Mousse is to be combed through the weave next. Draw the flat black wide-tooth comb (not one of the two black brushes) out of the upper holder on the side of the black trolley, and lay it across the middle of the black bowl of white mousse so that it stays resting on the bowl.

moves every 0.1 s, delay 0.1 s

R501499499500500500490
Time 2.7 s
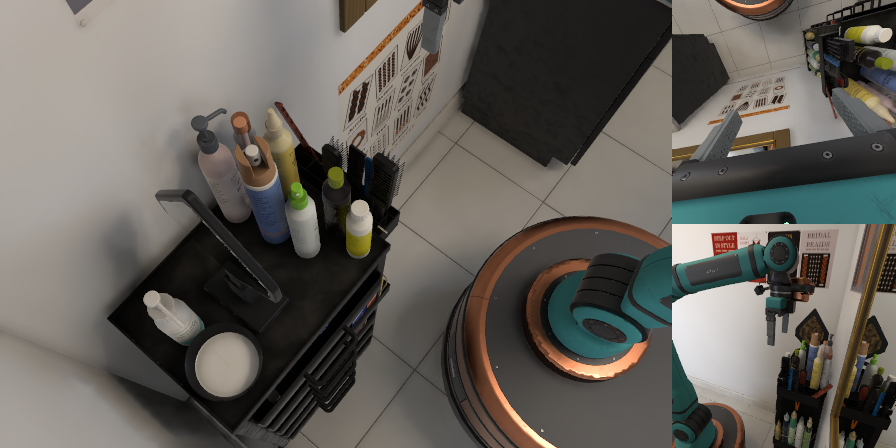C568 R534650380500600500436500423110

R496504496
R488510492500500500483
R477521486
R467530480500500500482
R461538476
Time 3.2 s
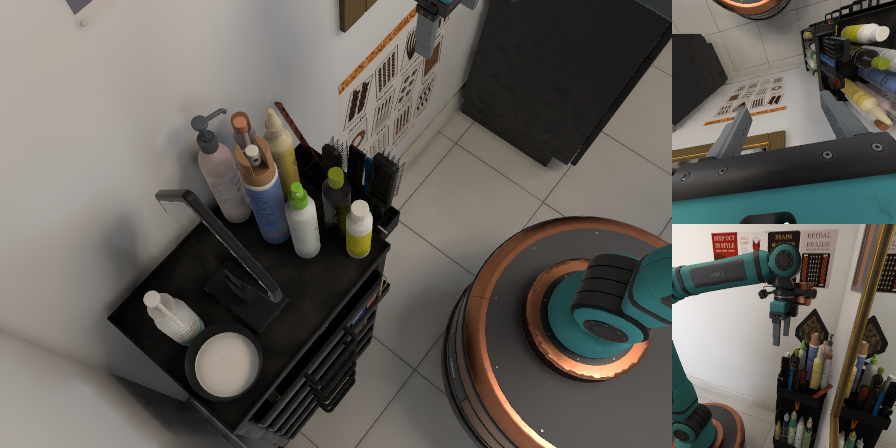C568 R529654377500600500436500423073

R458542474500500500481
R458546474
R460549475500500501489
R464551478
R470553481
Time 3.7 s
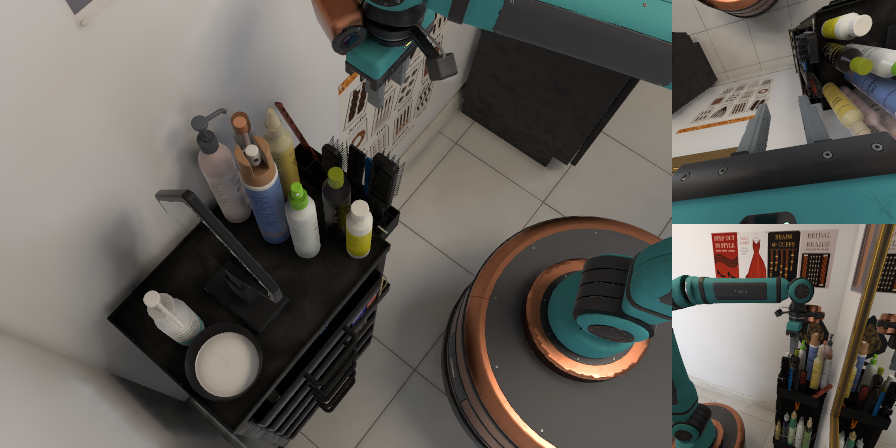C568 R511674367501600501436501423036

R478549486
R487541492
R495526496
hold
hold
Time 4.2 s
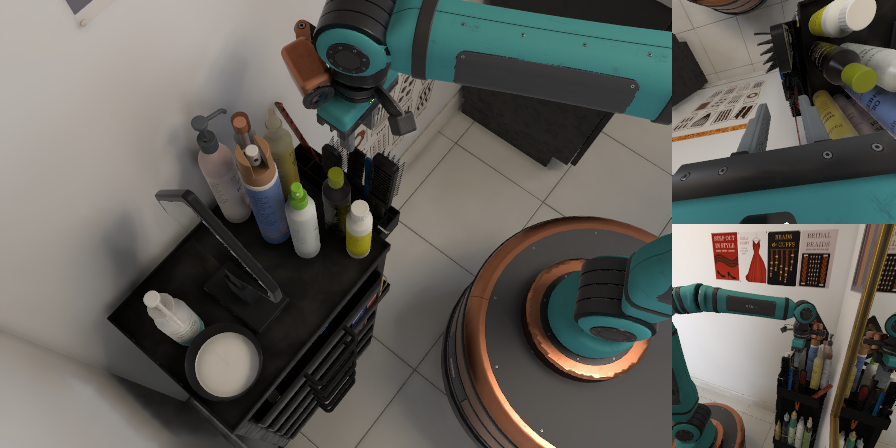C568 R503691362500600500436501423036

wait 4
R502498500
hold
hold
hold
R501506500500500500497
R501514500500500500493
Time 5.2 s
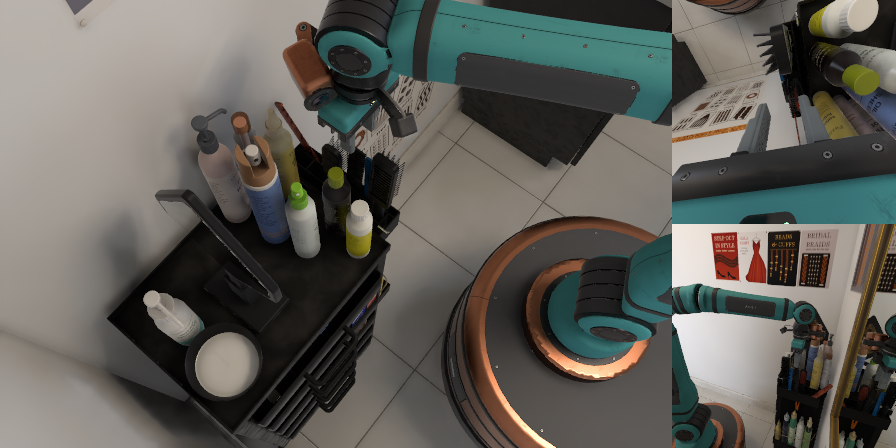C568 R503692362500600500436500423034

R500521500
R500522500
R500521500
R501518500500499500495
R501515500
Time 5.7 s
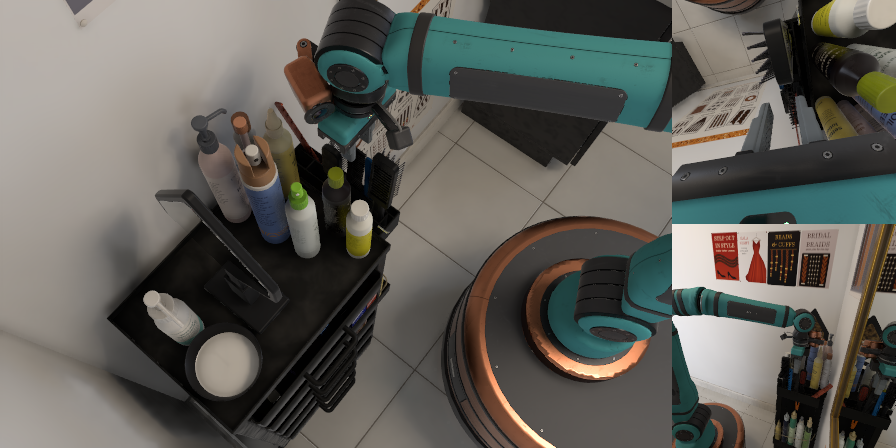C568 R503700362500600500437500423024

R501512500
R501507500
hold
hold
R501499499500500500477
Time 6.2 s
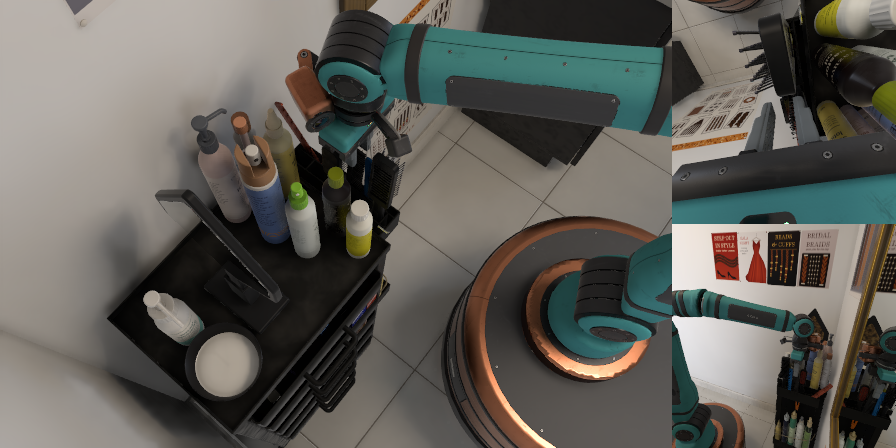C568 R503705362500600500437500422024

hold
hold
hold
R502498500
R502491500
R502481499
